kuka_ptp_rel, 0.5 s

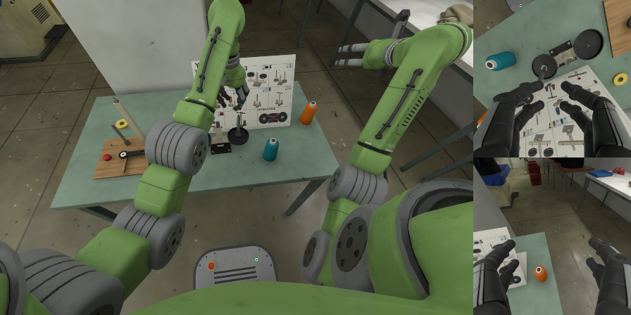R joints 35 3 82 55 51 -102 108, 622 -472 348, 83 -17 -53, -21 -98 -1, 116, tips 18 -66 147, 18 66 147, -18 66 146, -18 -66 147. L joints -26 42 61 16 63 -151 -28, 600 -55 233, 8 -3 -100, 46 89 0, 26, tips 19 21 146, 18 -21 147, -18 -20 147, -18 21 146. Torso joints 593. Base. Camera 103 -11 665, 53 -6 -85, -12 -99 0

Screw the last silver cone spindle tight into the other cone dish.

R: PTP_REL {A1 0.05, A2 1.15, A3 0.28, A4 -0.93, A5 0.35, A6 -0.70, A7 0.48}
R: GRIP(116.5)
L: PTP_REL {A1 8.08, A2 -17.77, A3 21.24, A4 5.27, A5 -3.31, A6 3.93, A7 16.74}
L: GRIP(26.0)
SET_torso({t1 -6.9})
